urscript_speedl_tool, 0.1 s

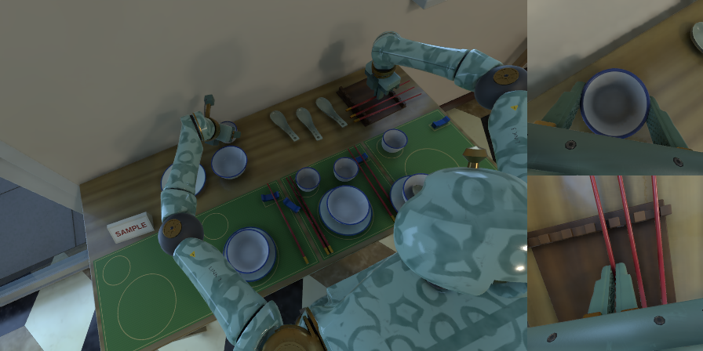R 332 748 666, 19 98 10, 45 0 -89, 5. L -191 741 539, 20 83 52, 93 1 -37, 72. Base. Camera 784, -8 89 44, 100 9 0

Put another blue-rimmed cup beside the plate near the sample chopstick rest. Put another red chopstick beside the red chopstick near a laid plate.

speedl(in_tool([-0.101, 0.047, -0.102, 0.08, -0.01, -0.34]), a=5) # right
rq_move(255) # right
speedl(in_tool([0.021, 0.009, -0.094, -0.03, -0.01, 0.04]), a=5) # left
rq_move(112) # left
set_base([0.000, 0.000, 0.00])
